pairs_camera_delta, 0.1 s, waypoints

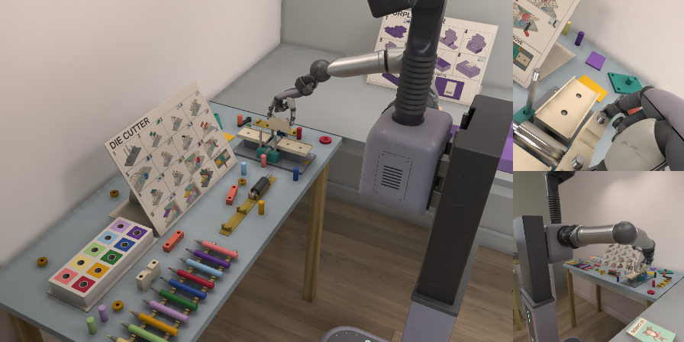R 76 -165 1745, -17 94 29, -89 -28 37, 46, tips 13 0 105, 12 78 106, 5 38 53, -8 36 47. Base. Camera 1007, 0 -81 -59

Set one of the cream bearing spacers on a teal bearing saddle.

position x=+0 y=+1 z=+2 rotation rx=-1.2 ry=-0.5 rz=+0.7 grip=-15 thumb thumb_x=+0 thumb_y=+16 thumb_z=+0 index index_x=+2 index_y=-17 index_z=+0 middle middle_x=+0 middle_y=+0 middle_z=+0 ring ring_x=+0 ring_y=+0 ring_z=+0 | base forward=+0 left=+0 turn_left=+0.0
